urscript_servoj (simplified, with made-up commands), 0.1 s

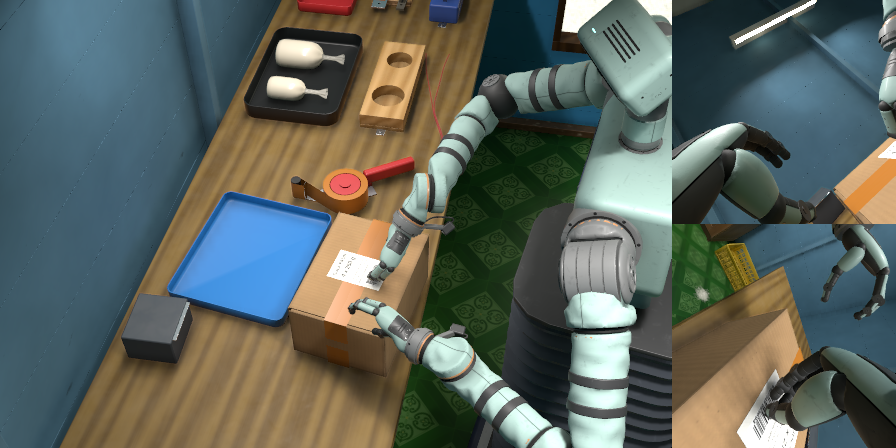R joints 60 24 -76 96 49 -52 10, 436 89 159, 47 1 -88, 2 100 2, 4, tips 13 31 105, 17 47 105, 3 48 105. L joints -18 44 -14 129 -38 -19 88, 394 257 231, 74 -24 -63, -64 7 -77, 50, tips 12 -8 104, 18 -70 105, 4 -70 105. Torso joints 338. Base. Camera 1 1186 1585, 29 -61 -73, -93 -38 -5
right: servoj([1.0478, 0.4201, -1.3180, 1.6765, 0.8511, -0.9069, 0.1781])
right: rq_move(244)
right: set_thumb([0.013, 0.031, 0.105])
right: set_index([0.017, 0.047, 0.105])
right: set_middle([0.003, 0.048, 0.105])
left: servoj([-0.3226, 0.7755, -0.2485, 2.2433, -0.6547, -0.3375, 1.5279])
left: rq_move(97)
left: set_thumb([0.012, -0.008, 0.104])
left: set_index([0.018, -0.070, 0.105])
left: set_middle([0.004, -0.070, 0.105])
set_torso([0.338])
set_base([0.000, 0.000, 0.0000])

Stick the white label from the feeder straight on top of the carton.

right: servoj([1.0460, 0.4191, -1.3222, 1.6704, 0.8526, -0.9043, 0.1744])
right: rq_move(241)
right: set_index([0.018, 0.048, 0.105])
left: servoj([-0.3192, 0.7766, -0.2522, 2.2444, -0.6509, -0.3429, 1.5269])
left: set_thumb([0.013, -0.008, 0.104])
left: set_index([0.018, -0.071, 0.105])
left: set_middle([0.004, -0.071, 0.105])
set_base([0.000, 0.000, 0.0002])
